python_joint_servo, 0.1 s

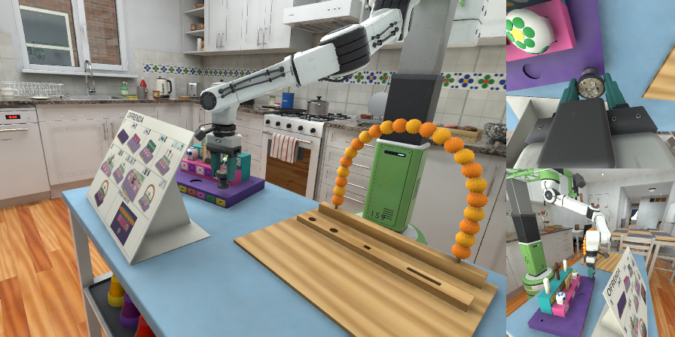R joints -13 72 107 72 -77 -69 105, 786 -239 98, -1 1 -100, -19 98 1, 48. Torso joints 565. Base. Camera 1300 370 375, -69 -65 -30, -70 71 6
arm.servo_j([-0.229, 1.255, 1.871, 1.252, -1.348, -1.207, 1.835])
arm.gripper.move(0.048)
torso.move(0.565)
base.move(0.000, 0.000, 0.000)

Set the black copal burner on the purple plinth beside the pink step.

arm.servo_j([-0.086, 1.249, 1.831, 1.135, -1.373, -1.213, 1.821])
arm.gripper.move(0.038)
